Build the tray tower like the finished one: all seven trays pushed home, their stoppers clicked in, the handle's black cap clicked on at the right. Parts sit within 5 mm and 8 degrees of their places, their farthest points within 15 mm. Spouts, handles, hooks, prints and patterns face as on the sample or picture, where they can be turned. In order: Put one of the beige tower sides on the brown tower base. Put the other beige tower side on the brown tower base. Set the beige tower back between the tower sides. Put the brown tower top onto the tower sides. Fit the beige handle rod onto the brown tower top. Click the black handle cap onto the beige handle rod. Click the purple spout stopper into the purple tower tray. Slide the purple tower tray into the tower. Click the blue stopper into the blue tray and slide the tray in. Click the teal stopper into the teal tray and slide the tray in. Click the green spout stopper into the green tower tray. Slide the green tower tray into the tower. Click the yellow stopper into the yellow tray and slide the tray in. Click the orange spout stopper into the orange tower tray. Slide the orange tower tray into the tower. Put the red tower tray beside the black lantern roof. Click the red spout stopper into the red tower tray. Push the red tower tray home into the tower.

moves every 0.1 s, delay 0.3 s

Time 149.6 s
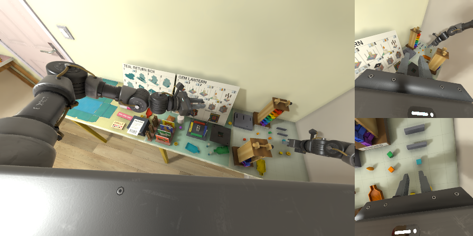C557 R683686329510590543597501475026e653582258 L533611348594528522523500403024e410566335

hold
hold
R501509500
R501518500
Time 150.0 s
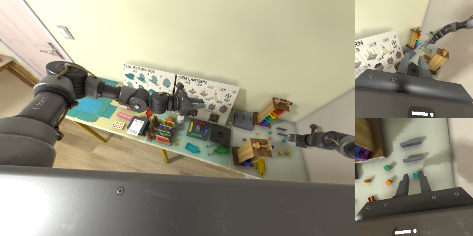C557 R687687333511590542597500475026e651585263 L533611348594528522523500403024e410566335

R499519501
R500513500
R500507500
hold
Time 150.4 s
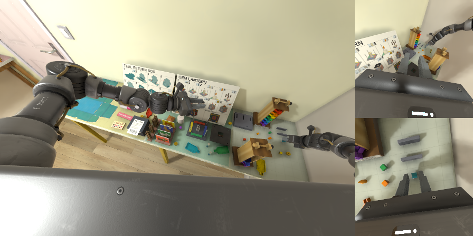C557 R687691333511590542597500475026e649588265 L533611348594528522523500403024e410566336

hold
hold
R500500499500500500474
hold
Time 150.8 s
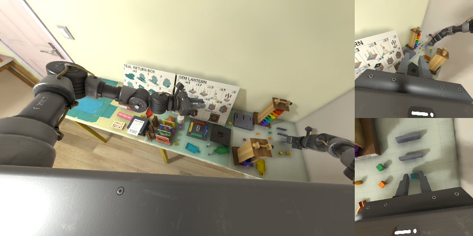C557 R687694333511590542597500475026e646591268 L533611348594528522523500403024e410566336

hold
hold
hold
hold
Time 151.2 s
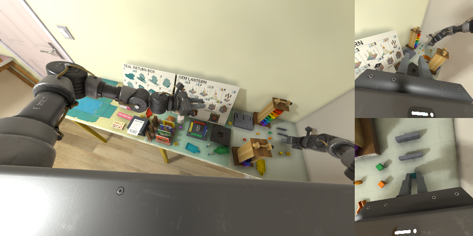C557 R687694333511590542597500475014e646591267 L533611348594528522523500403024e410566336

R499489497
R498478490
R495472474
R490473460
R489473453
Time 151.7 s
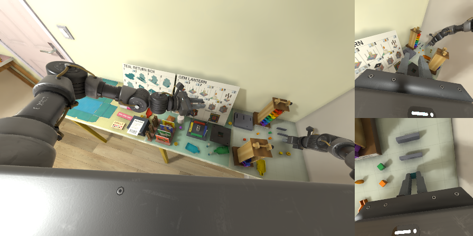C557 R687691332512590542597500474014e648590265 L533611348594528522523500403024e410566335

R488473451
R487474452
R486475452
R481476454
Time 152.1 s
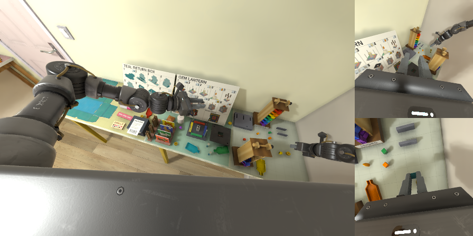C557 R683678313512590542597499474014e659568245 L533611348594528522523500403024e410566336

R474479457
R462485466
R453491476
R448496486
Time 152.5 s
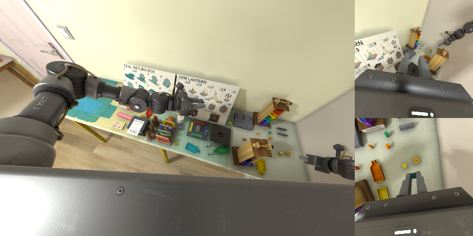C557 R677669296512590542597500474014e661552239 L533611348594528522523500403024e410566336

R446499491
R444501493
R444501493500499500500
R444500493499495500500
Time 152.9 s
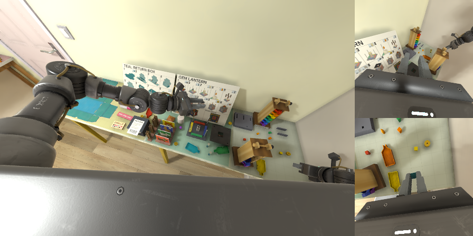C557 R657666286512590542597500474014e661543238 L533611348594528522523500403024e410566336

R443500493498491500500
R443501494497487500500
R443501494496486500500
R443500493496484500500
